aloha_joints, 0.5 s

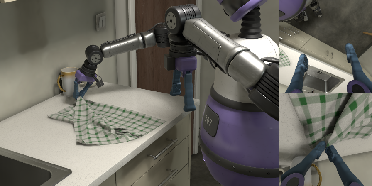R joints 78 76 -89 78 79 -57 69, 538 -619 46, 38 -15 -91, 84 47 27, 2. L joints 120 54 -83 120 -58 107 -108, 340 232 328, 0 0 -100, 0 100 0, 100. Torso joints 296. Camera 698 1293 763, -21 -91 -35, -97 23 -2
[2.102, 0.938, -1.450, 2.087, -1.004, 1.870, -1.885, 1.00, 1.354, 1.330, -1.558, 1.353, 1.374, -0.988, 1.198, 0.02, 0.296]

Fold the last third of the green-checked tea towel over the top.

[2.102, 0.938, -1.450, 2.087, -1.005, 1.870, -1.885, 1.00, 1.320, 1.324, -1.565, 1.336, 1.379, -0.947, 1.195, 0.00, 0.296]
